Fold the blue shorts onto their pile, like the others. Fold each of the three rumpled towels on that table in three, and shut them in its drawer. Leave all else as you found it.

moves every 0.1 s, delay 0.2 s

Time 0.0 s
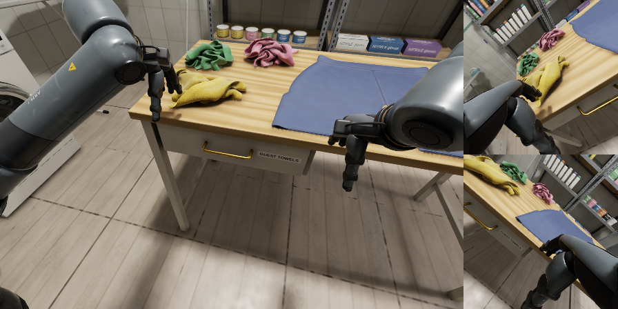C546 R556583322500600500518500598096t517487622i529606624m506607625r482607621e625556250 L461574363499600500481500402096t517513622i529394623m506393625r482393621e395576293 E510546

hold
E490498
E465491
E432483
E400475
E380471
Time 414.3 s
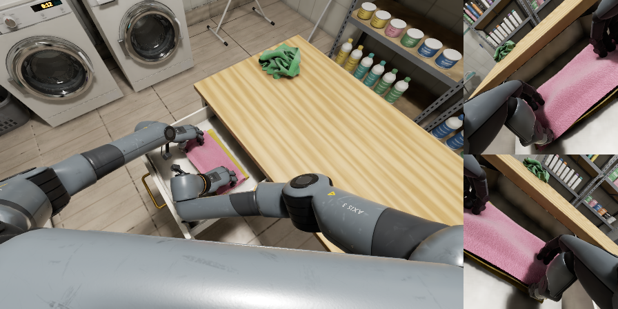C562 R490696322507600505582491556050t516514623i527580625m506580624r484580621e538605278 L462694363507600505418509444050t517487624i527420625m506420625r484419621e408600280 E505562

Rt500502500i500498500m500497500r500497500 Lt500498500i500502500m500502500r500503500
R501501501t501505500i500497500m500499500r501494500 L501501500t500495500i500503500r501507500
R502501502t501512498i499493499m500497499 L502502501t501487498i499507499m500504499
R503501502t502522496i499488498m500494499r500495500 L502502501t501478496i499513498m500507499r500505500
R503500502t502527493i499484497m500491498r500496500 L502501501t502472493i499516497m500509498r500504500
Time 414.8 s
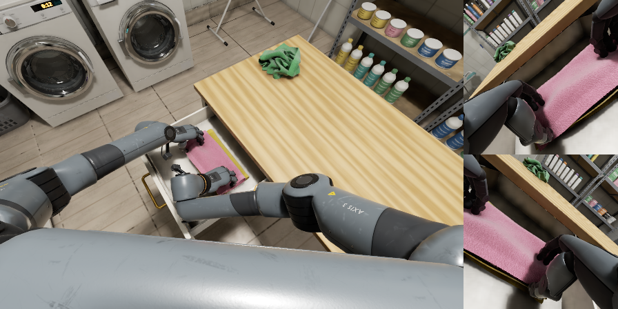C562 R490696322507600505582491556046t517516623i526578625m506579624r485577621e538605278 L462694363507600506418509444046t517484624i526422625m506422625r485423621e408600280 E505562

R502500502t502523494i499485497m500491499r500495500 L502501501i499515497m500509498r500505500
R501500501t501515496i499488498m500492499r501494500 L501502501i499512498m500509499r501507500
R501501501t501509498m500493500r501494500 L501502501t501490497i499510498
R502501501t501508498r501494500 L501501502t501489497i499510498m500508499r500505500
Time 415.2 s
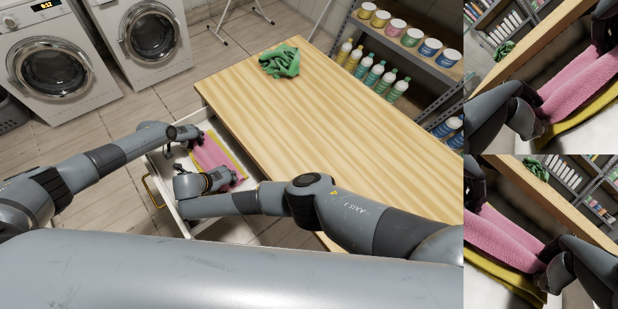C562 R491696323507600505582491556017t518536620i525568623m506571623r485571621e539605278 L463695364507600505418509444020t518466621i525432624m506428623r485429621e409601280 E505562

Rt501508498i499490498m500494499r500495500 L501501502m500508499r500505500
R502501501t501510498i499490498m500494499r500495500 L501501501499500500500t501485495i499511497m500508498
Rt501511497i499489498 Lt501484495i499512497m500508498r500504499
R501501501t501515495i499487496m500493498 L500502501t502481493i499513496m500509497
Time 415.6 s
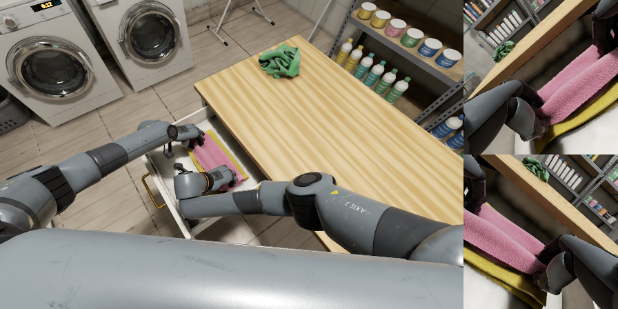C562 R492696323507600505582491556016t518535621i525566624m506568624r486566621e540605279 L464695365507600505418509444018t518467621i525434624m506431624r486434622e410601281 E505562

R501500501t502519493i499485496m500491498r500497499 L500502501t502479492i499514496m500510497r500503499
Rt502518493r500497499 Lt502478492i499514496r500503500
R501501501t502517494i499486496r500497499 Li499514496
Rt502520493i499485495m500491497r500496500 Lt502477491i499515495m500510497r500503500
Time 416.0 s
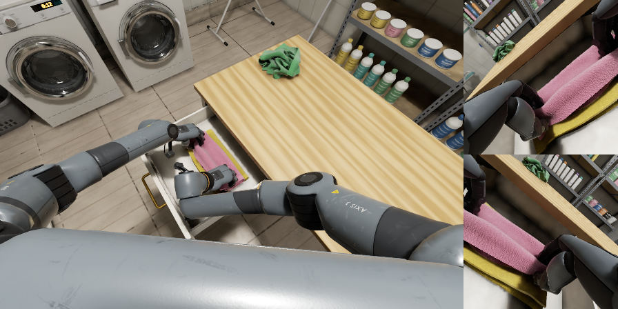C562 R492696324507600505582492556013t518536621i525565625m506566624r486563621e540605279 L464695365507600505418508444016t518467621i525435624m506432624r486436621e411601282 E505562

Rt502522491i499483494 Li499516495r500504499
Rm500491496
Rt502523490i499482494m500490496r500497499 Lt502477491m500510497
Lt502476491
Lm500511497
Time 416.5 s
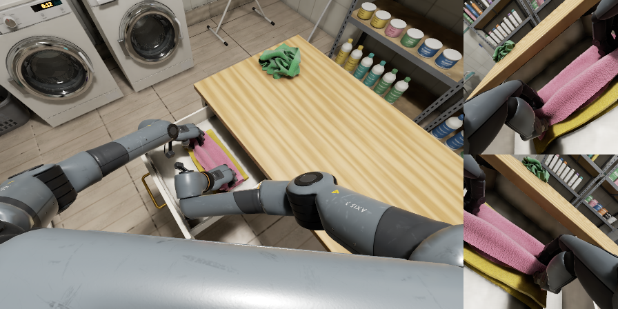C562 R492696324507600505582492556012t517536621i525565625m506565625r486561622e540605279 L464695365507600505418508444016t518467622i525436624m506433624r486438621e410601282 E505562

Li499516495
Lr500504500
Lt502475490i499517494m500511496
Rr500497500
Lm500511496
hold
hold
Lr500503499
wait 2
R500499500 L499500500
R500497500 L499498500
R500495500500499501500 L499496500m500511496
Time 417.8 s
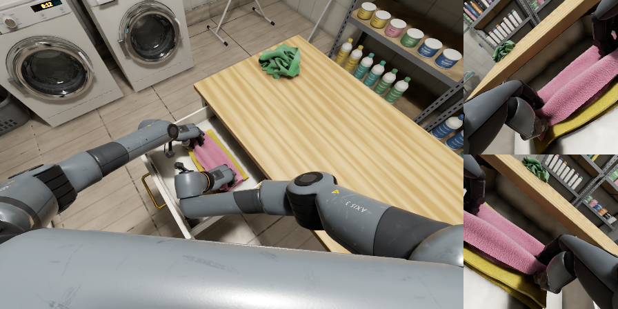C562 R492696324507600505582491556012t517537621i525564625m506565625r486560622e540605279 L464695365507600505418508444015t518467622i525436625m506434625r486439622e410601282 E505562

R500492499e507496507 L499493500
R499490499499500501500 L499490500499500501500
R499489499 L499489500m500511496r500503499
R499489499499500501500 L499489500e492493501
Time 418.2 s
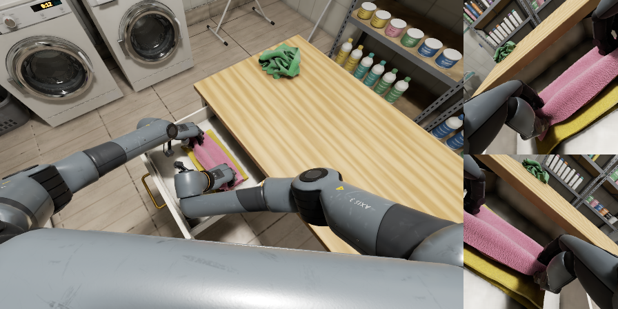C562 R492693323506600505582492557012t517537621i525564625m506565625r486559622e542604280 L464692364506600504418508444015t518467622i525436625m506434625r486439622e409600281 E505562

R500490499 L499491500500500501500
R500493500 L499493500i499517494
R500496500 L500495500
R500498499
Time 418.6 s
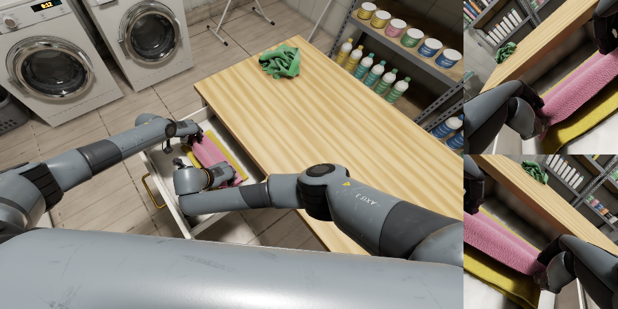C562 R492689323505600503582494556012t517537622i525564625m506565625r486559622e545603282 L463688364505600503418506444015t518467622i525436625m506435625r486439622e406598281 E505562

L500499500
hold
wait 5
R498500499499500501500 L498499499499500500500
R496500497 L496499497499500501500
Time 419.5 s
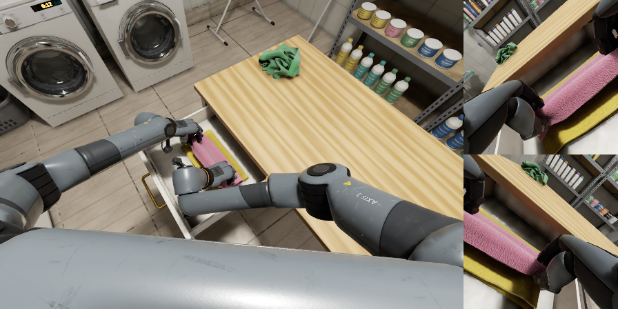C562 R492688323505600503582494556012t517537622i525564625m506565625r486559622e546603282 L463687364505600503418506444015t518467622i525436625m506435625r486439622e405597281 E505562

R494500495499500502500 L494499496499500502500r500503499
R493500494498500502500m500490496 L492500494498501502500t503474490m500511496
R491499493498500503500t503523490 L491500493498501503500
R489500492498500503500 L490500493498500503500
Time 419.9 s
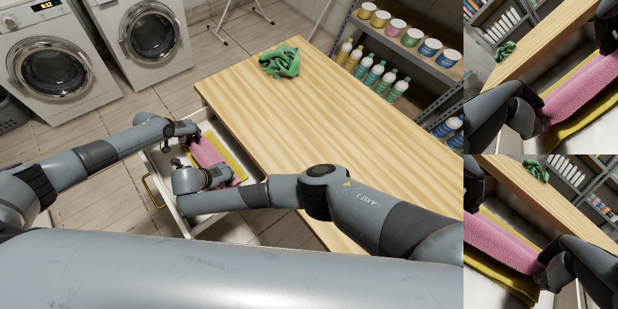C562 R490688322502600502582497556012t517536622i525564625m506565625r486559622e545603282 L461687363503600502418503444015t518467622i525436625m506435625r486440622e404597280 E505562

R489500492498500503500i499482493 L489499492498500503500i499517494m500511496r500503499
R489501492498500503500t503524490 L489499492498500503500
R489502492497500504500r500498499 L489501492497500503500t502473489
R488502492497500504500 L487502491497500504500i499517494m500511496
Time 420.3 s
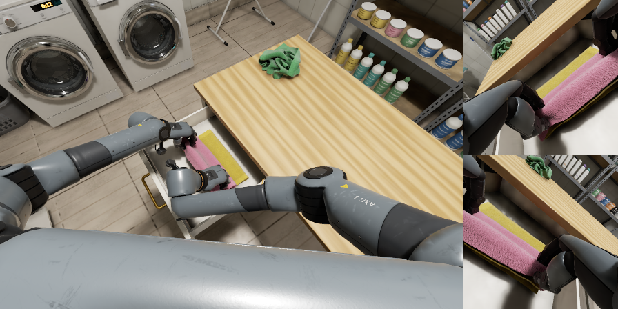C562 R485688318498600499583502556011t517536622i525564625m506564624r486559622e544603281 L456687359498600499417498444015t518467623i525437625m506435625r486440622e401595279 E505562

R488502492498500503500 L487503491498500503500
R490504492498500503500 L488504491498500503500
R493505494498500503500 L491505494498500503500i499517494r500503499
R496506497498500503500 L495506497498500503500
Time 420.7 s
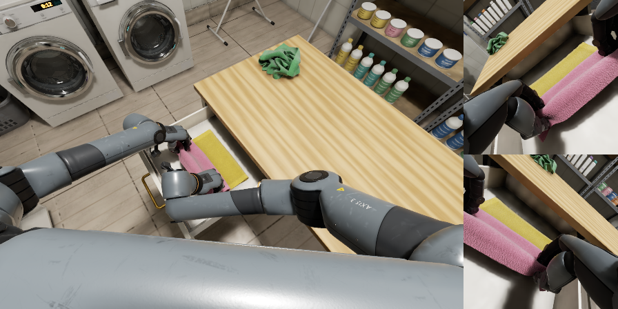C562 R479689315493600495582509556011t517536622i525563624m506564624r486558621e542604279 L451688356493600495418492444014t518467623i525437624m506436625r486441621e398594277 E505562

R499508499i499482494 L499508499
R501509500 L502509501t503471488
R502508501e498499501 L502508502
R502506502m500490497 L502506501
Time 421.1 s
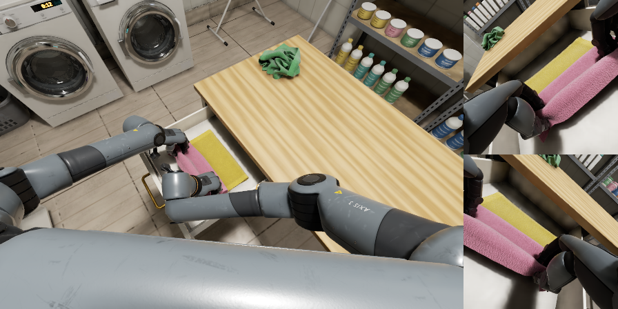C562 R478692313490599493582513556011t517536622i525563625m506564624r486558621e540605278 L449691354490599493418488444014t518468623i525438624m506436625r486441621e399594277 E505562

R502503501 L501504501
hold
Rt503526489r500498500
hold
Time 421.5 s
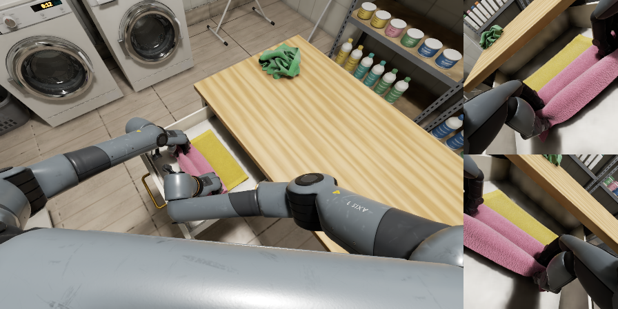C562 R479694314490599493582513556011t517535622i525563625m506563625r486558621e540605278 L450694355490599493418488444014t518468623i525438624m506437624r486441621e401596278 E505562

Rt503525490 Lt503472488
R500501500t503524490i499483494 Lt502473489
Rt502521492i499485495m500492497 Lt502476491i499514495m500509497
Rt502516495i499488497m500494498 Lt501480493i499512496m500508497
Rt501514496i499489497 Lt501482494i499511497m500507498
R500500500501499500500t501510497i499492497m500496498r500501499 Lt501486496i499508498m500505499r500501500
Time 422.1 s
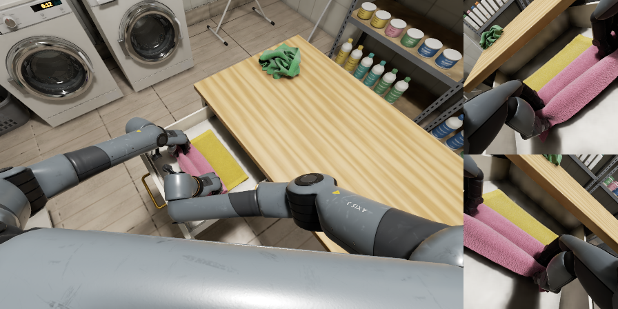C562 R479695314490599493582513556012t517534623i525563625m506563625r487557622e540605278 L450694355490599493418488444015t518468623i525438624m506437625r486442621e401596278 E505562

Rt500502499i500497498m500499499r500504499 Lt500495498i500502499m500501499r500496500
R500500500500500500500t500494500i500503499m500504499r499508499 L501500500t499503500i500496500m500497500r499492500
Rt499496500i500501500m500501500 L501500500500501501500t499501500i500498500m500499500r499494499
Rt500492500i501506500m500506500r499509500 Lt499505500i501494500m500495500r499491499
R501500500499500501500t500496500i500503500m500504500r500504501 L501500500499500501500t499502500i500497500m500498500r500497500
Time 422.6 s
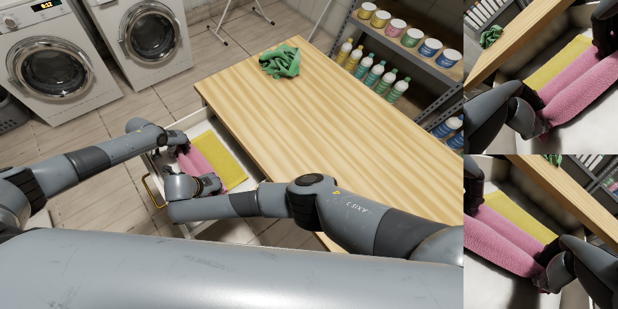C562 R478695314490599493582512557016t517532623i525564625m506564625r486560621e540605278 L449694355490599493418488444018t518471624i525437625m506436625r486440621e401596278 E505562

Rt500492500i501508500m500508500r499507501 Lt499507499i501492499m500492499r499493500
R501500500500500501500t500497500i500502500m500502500r500502500 L501500500499500501500t499502499i500498500m500497499r500499500
R500499500500500501500t500494500i501506500m500506500r499507500 L501500500t499507499i501494500m500492499r499494500
R501499500499500501500t500499500i500502500m500502500r500503500 Lt500503500i500498500m500497500r500497500
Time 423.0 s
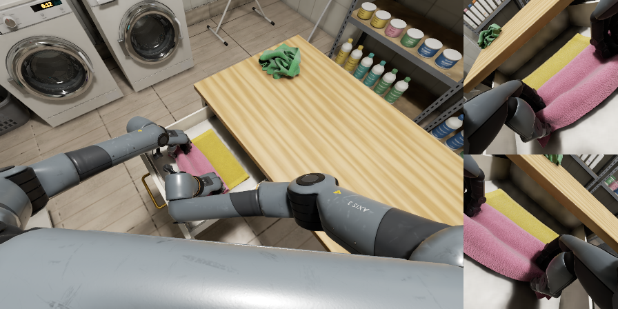C562 R479695314489599492582513556030t517523624i526569625m506570624r485569621e540605278 L450694355488599492418486444030t517477624i526430625m506431625r485431621e401596278 E505562

R501500501499500501500t500495500i501506500m500507500r499507500 L501500500500500501500t500506500i501494500m500494500r499493500
Rt500499500i500502500m500502500r500502500 L502500501499500501500t501502501i500497500m500498501r500496500
R501500501499500501500t500494500i501507500m500507500r499507500 L502500501499500501500t500506500i501493500m500494500r499493500
Rt500498500i500502500m500502500r500502500 Lt500502500i500498500m500498500r500498500
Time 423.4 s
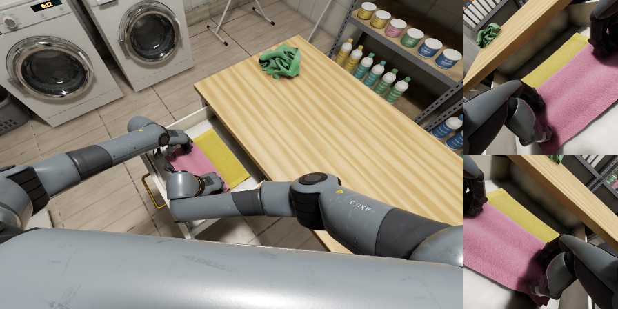C562 R479695314488599492582515556039t517519624i526574625m506574624r485574621e542605279 L450694355487599492418485445040t516482623i526426624m506425624r485426621e402596279 E505562

R502500501500500501500t500493500i501507500m500507500r499507500 L501500501499500501500t500506500i501493500m500492500r499493500
R501500501500500501500 Li501494500m500493500
R501500500t500495500i501505500 L501500500500500501500i501493500m500492500
Ri500503500
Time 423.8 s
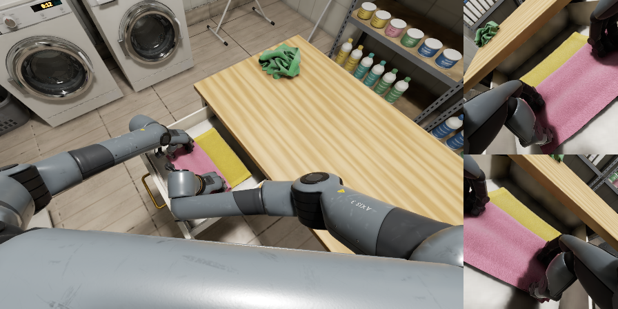C562 R479695314486599491581516556049t517514624i526579625m506579624r485580621e543605279 L450694355486599490418483445049t516486623i527421625m506420624r484420621e403596280 E505562

R500500500i500503500r500501500 Lm500497501
Lm500499501
Lm500500501
Lm500501500
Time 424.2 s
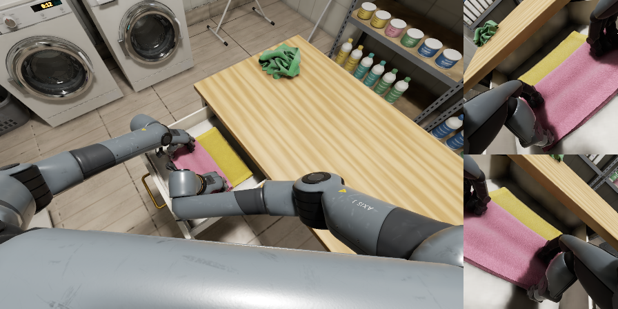C562 R479695315486599491581517556058t517510624i527584625m506583624r484584621e543605279 L451694355485598490419482445060t517490624i527414625m506413625r484416621e403596280 E505562

R500501500 L500501500i500501500m500502500
Ri500500499
L500501500m500502500
R500501500 Lm500502500
Ri500500501 L500501500
R503501502 L502501502i500501501
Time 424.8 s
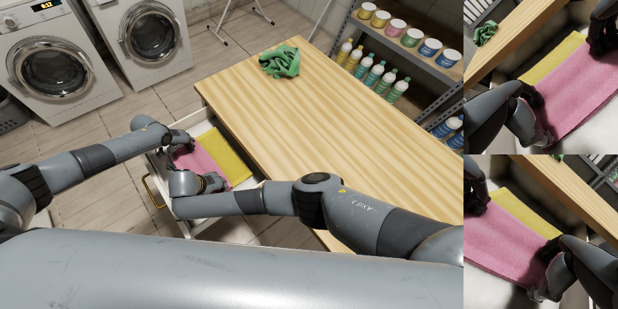C562 R479695315486599491581517556058t517509624i527585624m506584624r484584621e543605279 L451694355485598490419482445059t517490624i527415625m506414625r484416621e403596280 E505562

R505501504 L506502504500500499500m500501500
R507501505m500501500 L508502505
R507501505500500499500 L508501505
R507502505m500501501 L507501505
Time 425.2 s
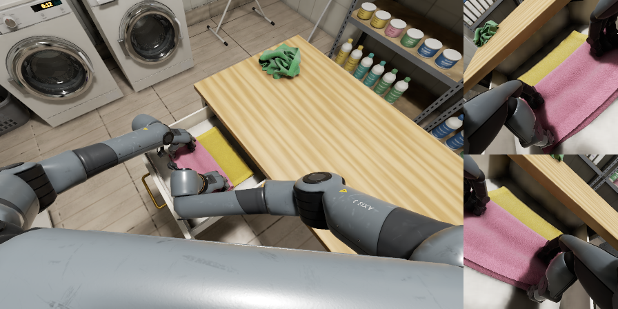C562 R481695316486599491581517556058t517509624i527584625m506584624r484584621e544605279 L452694357486599490418483445057t517490624i527416625m506416625r484416621e404596281 E505562

R507502504 L507502505501500500500i500500499
R507501504501500500500i500500499 L507502505501500499500
R507501505 L508502505i500499499m500499499
R507502505500500499500m500501500 L508501505
